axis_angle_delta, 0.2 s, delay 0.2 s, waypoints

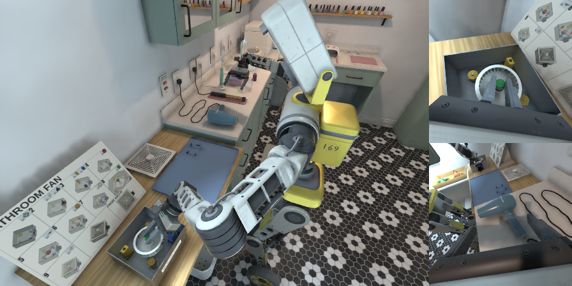R 442 -464 241, 14 81 -57, 98 -17 0, 110. L 435 478 80, 42 64 -64, 83 -55 0, 19. Base. Camera 101 685 773, 29 -71 -64, -93 -38 0

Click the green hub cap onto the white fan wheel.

right position: 0.1 0.0 0.0; rotation: 0.90 0.33 0.30 0.4
left position: 0.0 0.0 -0.6; rotation: 0.66 -0.64 -0.40 0.6; gripper: 0.0
